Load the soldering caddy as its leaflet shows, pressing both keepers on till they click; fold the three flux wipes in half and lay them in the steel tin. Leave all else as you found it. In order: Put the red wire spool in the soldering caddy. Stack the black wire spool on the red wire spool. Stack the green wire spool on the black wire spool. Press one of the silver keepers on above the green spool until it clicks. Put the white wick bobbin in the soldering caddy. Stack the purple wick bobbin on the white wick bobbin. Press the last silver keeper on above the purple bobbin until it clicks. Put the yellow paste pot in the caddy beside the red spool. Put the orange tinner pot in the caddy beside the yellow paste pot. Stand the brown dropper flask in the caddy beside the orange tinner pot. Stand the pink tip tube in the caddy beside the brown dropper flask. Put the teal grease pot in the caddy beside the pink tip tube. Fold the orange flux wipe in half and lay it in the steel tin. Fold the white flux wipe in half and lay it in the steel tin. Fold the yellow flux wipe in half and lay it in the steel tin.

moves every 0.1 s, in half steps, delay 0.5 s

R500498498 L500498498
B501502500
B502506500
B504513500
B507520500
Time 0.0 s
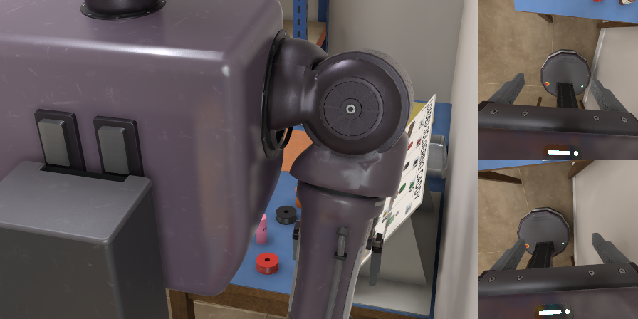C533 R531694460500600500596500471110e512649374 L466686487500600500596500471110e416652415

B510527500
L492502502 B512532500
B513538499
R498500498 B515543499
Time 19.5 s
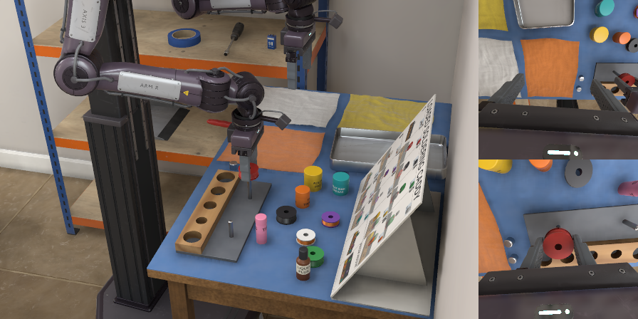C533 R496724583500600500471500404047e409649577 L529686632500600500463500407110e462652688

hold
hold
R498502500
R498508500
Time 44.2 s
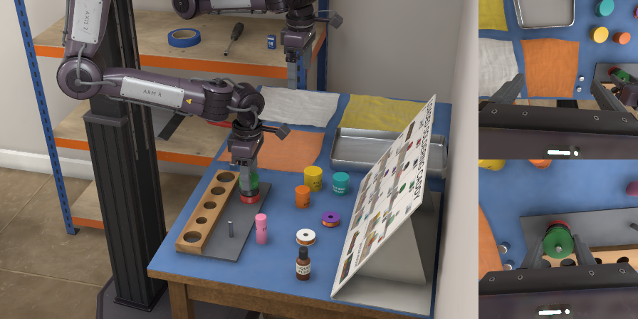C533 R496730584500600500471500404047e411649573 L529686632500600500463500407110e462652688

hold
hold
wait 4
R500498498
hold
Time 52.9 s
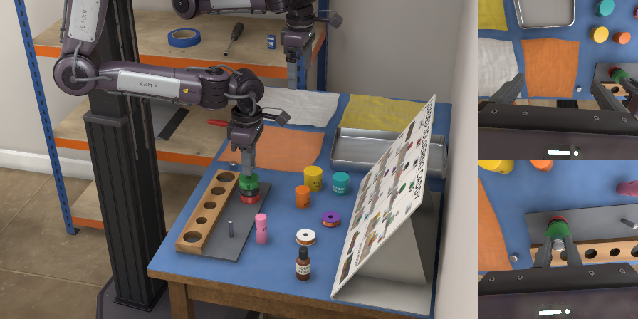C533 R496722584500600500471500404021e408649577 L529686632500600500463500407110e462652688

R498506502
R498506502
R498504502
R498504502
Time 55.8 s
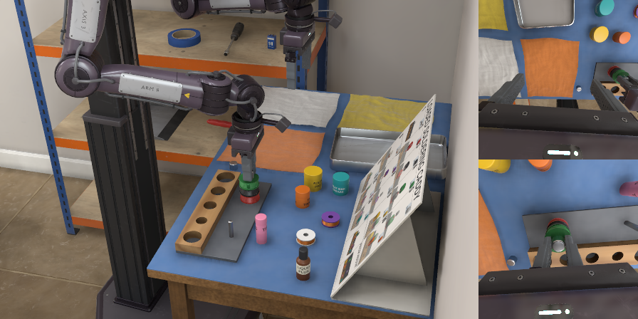C533 R496725583500600500471500404021e410649575 L529686632500600500463500407110e462652688

hold
R496514502
R496510502
R496504502
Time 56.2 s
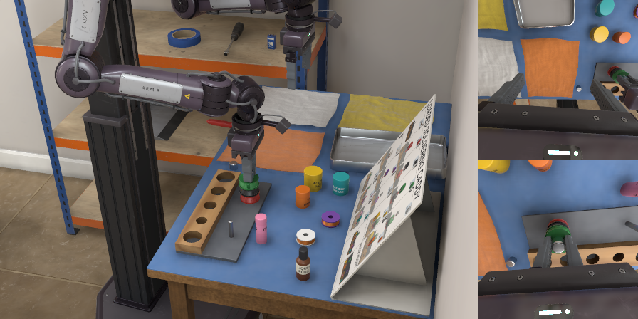C533 R496726583500600500471500404021e410649575 L529686632500600500463500407110e462652688

R496500502
R496498502
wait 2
R496498504500500500509
hold
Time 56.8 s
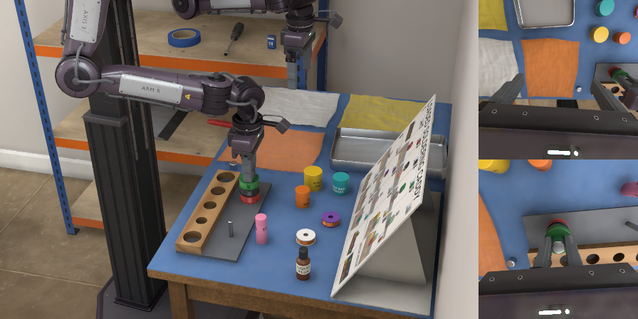C533 R496726583500600500471500404021e410649575 L529686632500600500463500407110e462652687

R496496504
hold
R496494502
R496492502
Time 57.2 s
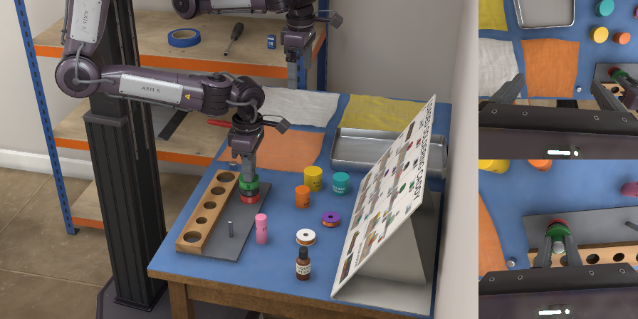C533 R496726583500600500471500404021e409649575 L529686632500600500463500407110e462652688

R496492502500500500509
R498492502
R498492502
R500492502
hold
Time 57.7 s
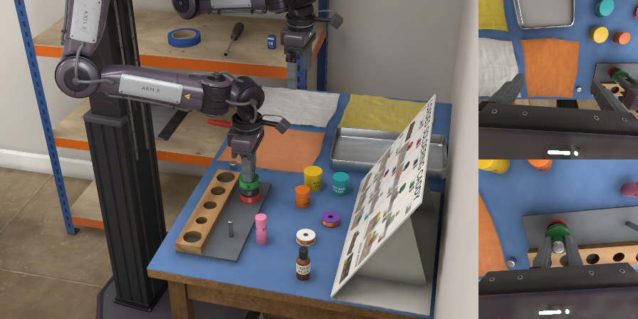C533 R496726583500600500471500404022e409649575 L529686632500600500463500407110e462652688

hold
hold
R500496502500500500510
hold
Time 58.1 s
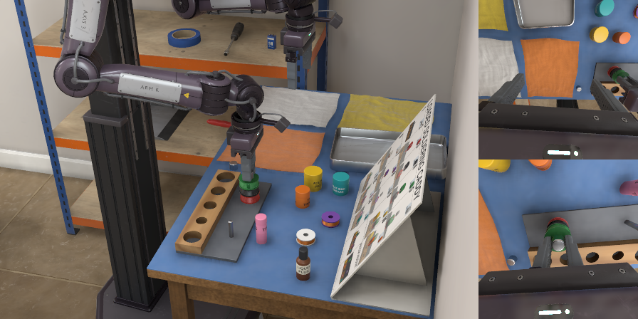C533 R496725584500600500471500404022e409649575 L529686632500600500463500407110e462652688

R500498502
hold
hold
hold
hold
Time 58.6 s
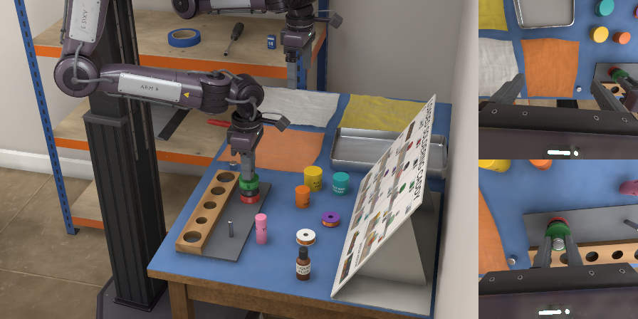C533 R496725584500600500471500404022e409649576 L529686632500600500463500407110e462652688

hold
R496500500
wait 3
R498492500
R500484500
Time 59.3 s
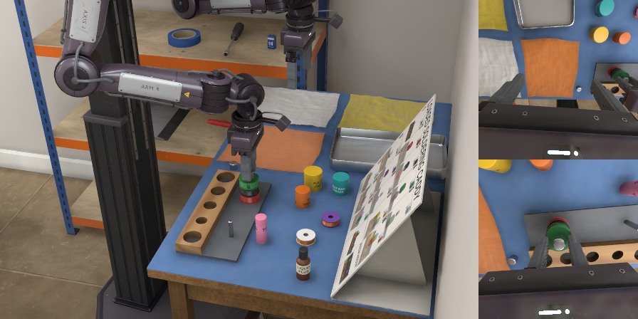C533 R496725584500600500471500404032e409649576 L529686632500600500463500407110e462652688

R502472498
R506464492500500500504
R517470479
R528482465500500500508
R538492454
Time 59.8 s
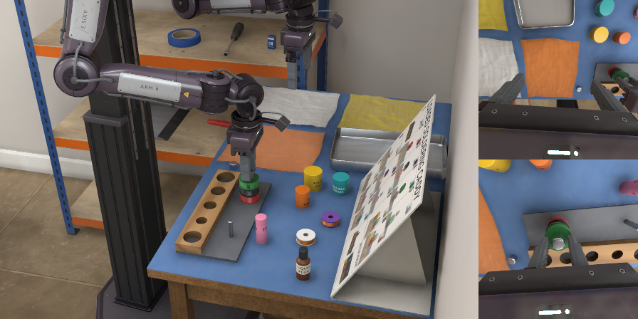C533 R496724583500600500471500404032e409649576 L529686632500600500463500407110e462652688

R544496448500500500504
R543498446
R541498446500500500504
R542498448
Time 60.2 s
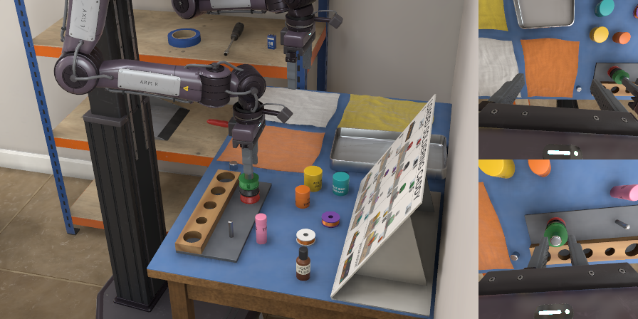C533 R498718581500600500471500404032e409649579 L529686632500600500463500407110e462652688

R541498446498500498505
R541498446
R541500446500500500504
R544500448
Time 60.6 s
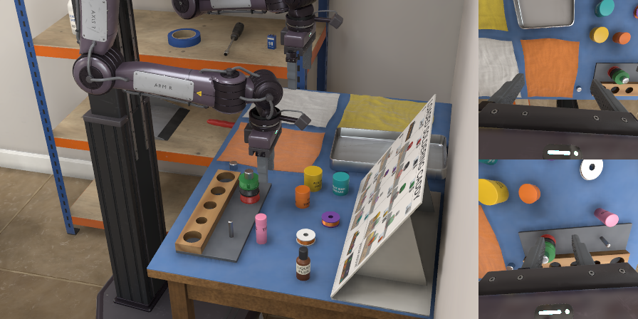C533 R507717570500600500471500404044e419652582 L529686632500600500463500407110e462652688

R540502450
R530516461
R521530473
R509540488
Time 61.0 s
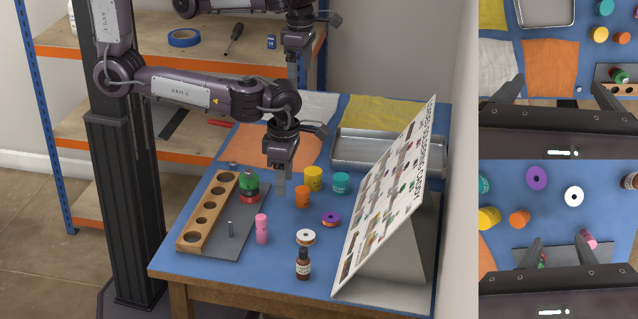C533 R517717557500600500471500404053e430653579 L529686632500600500463500407110e462652688

R500544496
R496534500
R498520502
hold
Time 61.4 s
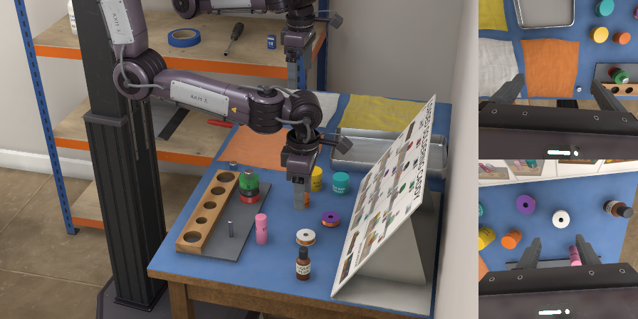C533 R525719547500600501471500404057e441652574 L529686632500600500463500407110e462652688

hold
R500498502
hold
hold
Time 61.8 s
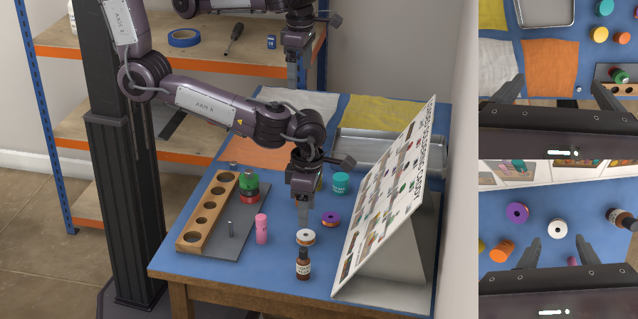C533 R527728545500600500471500404057e444651570 L529686632500600500463500407110e462652688

R498502500
R498508502
R498518502
R498528502
R498536500
